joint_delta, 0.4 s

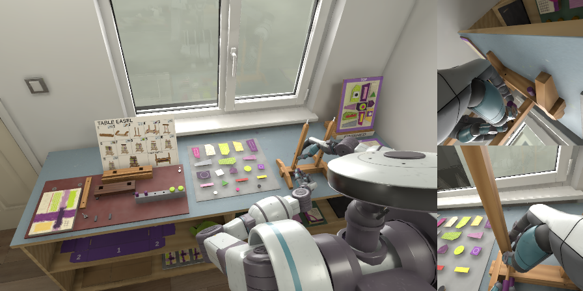R joints 65 61 -53 101 67 -34 54, 769 -256 148, 9 64 -76, 99 -12 1, 11, tips 23 41 152, 31 74 155, 6 73 155. L joints 61 13 -76 98 -23 -44 -42, 700 -241 87, 100 -3 -2, 4 91 41, 2, tips 22 -42 153, 24 -73 155, 9 -56 79. Torso joints 478. Base. Camera -140 383 1112, 73 -16 -67, -19 -98 2

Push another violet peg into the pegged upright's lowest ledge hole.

R500499499499502499497489t505527490i498476490m500496498 L506492502496517483495498t502489497i502511497m500500500 B500500500
